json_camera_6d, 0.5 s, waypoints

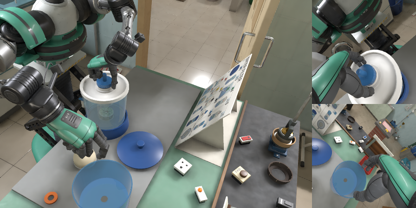R -180 114 646, -10 73 67, 98 18 -6, 66, tips 15 6 124, 24 87 125, 7 87 125, -10 40 66, -22 39 59. L -184 -83 914, -8 73 68, 83 43 -36, 66, tips 15 -6 124, 24 -87 125, 6 -87 125, -10 -40 64, -21 -38 58. Base. Camera 800, 9 -74 -67
{"right": {"position": [-0.180, 0.114, 0.646], "rotation": [0.168, -0.653, 0.738, 0.981, 0.183, -0.062], "gripper": 0.066, "thumb": [0.015, 0.006, 0.124], "index": [0.024, 0.087, 0.125], "middle": [0.007, 0.087, 0.125], "ring": [-0.010, 0.040, 0.066], "little": [-0.022, 0.039, 0.059]}, "left": {"position": [-0.184, -0.083, 0.914], "rotation": [0.554, -0.530, 0.642, 0.829, 0.426, -0.363], "gripper": 0.066, "thumb": [0.015, -0.006, 0.124], "index": [0.024, -0.087, 0.125], "middle": [0.006, -0.087, 0.125], "ring": [-0.010, -0.040, 0.064], "little": [-0.021, -0.038, 0.058]}, "base": [0.000, 0.000, 0.000]}

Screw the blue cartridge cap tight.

{"right": {"position": [-0.180, 0.114, 0.646], "rotation": [0.168, -0.653, 0.738, 0.981, 0.183, -0.061], "gripper": 0.066, "thumb": [0.015, 0.006, 0.124], "index": [0.024, 0.087, 0.125], "middle": [0.007, 0.087, 0.125], "ring": [-0.010, 0.041, 0.066], "little": [-0.022, 0.039, 0.059]}, "left": {"position": [-0.184, -0.084, 0.912], "rotation": [-0.136, -0.679, 0.721, 0.987, -0.032, 0.157], "gripper": 0.066, "thumb": [0.015, -0.006, 0.124], "index": [0.024, -0.088, 0.125], "middle": [0.006, -0.087, 0.125], "ring": [-0.010, -0.040, 0.066], "little": [-0.021, -0.039, 0.059]}, "base": [0.000, 0.000, 0.000]}
